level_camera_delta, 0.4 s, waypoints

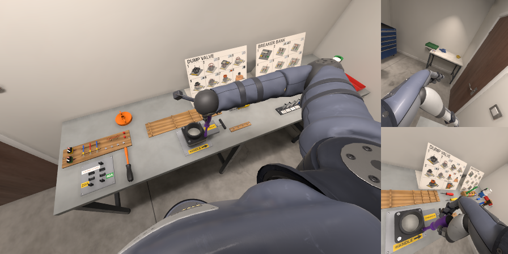R 73 501 379, 1 100 -1, 39 0 92, 20, tips 15 28 124, 24 60 125, 5 65 124, -11 43 56, -22 42 51. L -506 152 99, -65 54 53, 63 0 78, 96, tips 15 12 123, 21 -106 124, 4 -106 125, -13 -107 122, -28 -104 102. Base. Head -22 57. Camera 1614, 0 84 54, 100 0 0

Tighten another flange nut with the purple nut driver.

R501499500500500500486t503526491i498490496m500485494r500500500l501500501 L502500501500500500500 B500500500 E501499
